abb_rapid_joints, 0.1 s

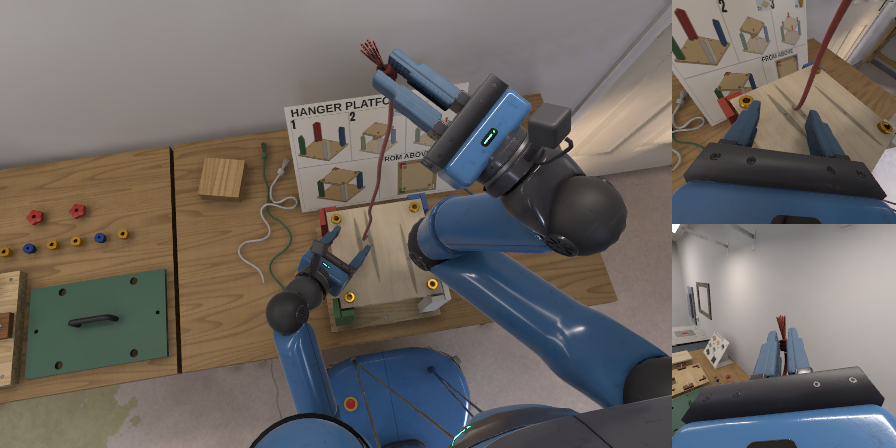R joints -35 62 141 9 -103 165, 440 76 1590, 71 68 17, 62 -72 32, 14. L joints 7 -16 140 44 -80 139, 436 107 1062, 63 -61 -48, -70 -72 1, 64. Torso joints 717. Base. Camera 175 172 1940, 33 -5 -94, -16 -99 -1
T_ROB_R: MoveAbsJ [-34.7,62.4,141.1,9.3,-103.3,165.0], vmax, fine, tool0;
T_ROB_R: g_MoveTo 14.4;
T_ROB_L: MoveAbsJ [7.3,-16.2,140.3,44.3,-79.7,139.2], vmax, fine, tool0;
T_ROB_L: g_MoveTo 63.8;
Set_torso [717.1];
Set_base [0.0,0.0,0.0];

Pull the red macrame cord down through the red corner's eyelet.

T_ROB_R: MoveAbsJ [-34.6,62.4,141.1,9.3,-103.2,165.0], vmax, fine, tool0;
T_ROB_R: g_MoveTo 10.9;
T_ROB_L: MoveAbsJ [-0.2,-15.4,139.2,39.3,-74.8,143.4], vmax, fine, tool0;
T_ROB_L: g_MoveTo 55.8;
Set_base [0.0,0.1,0.0];
